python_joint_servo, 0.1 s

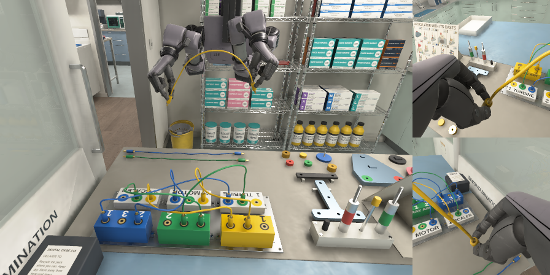R joints 68 -17 54 -21 -83 57, 766 -115 268, 24 35 -91, 77 -64 -4, 0, tips 11 35 125, 21 55 126, 5 45 63, -12 43 56, -28 40 51. L joints 64 -17 72 -31 -99 61, 706 174 315, 33 -28 -90, -57 -82 4, 1, tips 13 -34 124, 21 -57 125, 5 -45 64, -12 -43 57, -28 -40 52. Torso joints 543. Base. Camera 1503 175 537, -86 -18 -48, -21 98 1
right.servo_j([1.182, -0.292, 0.950, -0.369, -1.455, 0.995])
right.gripper.move(0.000)
right.move_thumb(0.011, 0.035, 0.125)
right.move_index(0.021, 0.055, 0.126)
right.move_middle(0.005, 0.045, 0.063)
right.move_ring(-0.012, 0.043, 0.056)
right.move_little(-0.028, 0.040, 0.051)
left.servo_j([1.118, -0.291, 1.265, -0.544, -1.730, 1.065])
left.gripper.move(0.001)
left.move_thumb(0.013, -0.034, 0.124)
left.move_index(0.021, -0.057, 0.125)
left.move_middle(0.005, -0.045, 0.064)
left.move_ring(-0.012, -0.043, 0.057)
left.move_little(-0.028, -0.040, 0.052)
torso.move(0.543)
base.move(0.000, 0.000, 0.000)

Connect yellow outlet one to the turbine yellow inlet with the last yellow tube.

right.servo_j([1.186, -0.291, 0.943, -0.369, -1.450, 0.996])
right.move_thumb(0.017, 0.054, 0.119)
right.move_index(0.020, 0.037, 0.118)
right.move_little(-0.027, 0.040, 0.051)
left.servo_j([1.121, -0.290, 1.259, -0.542, -1.727, 1.065])
left.gripper.move(0.000)
left.move_thumb(0.015, -0.041, 0.122)
left.move_index(0.020, -0.050, 0.123)
left.move_little(-0.027, -0.040, 0.051)
base.move(0.002, 0.000, -0.001)
